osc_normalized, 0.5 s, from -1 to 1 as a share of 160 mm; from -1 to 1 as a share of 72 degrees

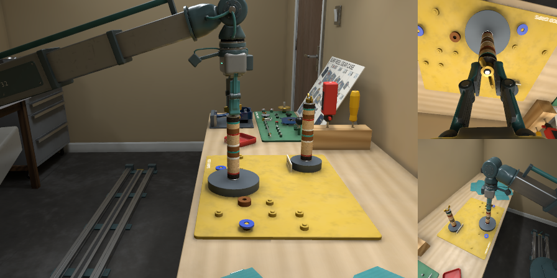R 744 -251 223, 0 0 -100, 11 99 0, 18. Base. Camera 448 -1092 424, 25 92 -30, 96 -27 -3

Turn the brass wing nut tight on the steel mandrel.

[0.000, 0.000, 0.000, 0.000, 0.000, 0.000, -0.18, 0.000, 0.000, 0.000]
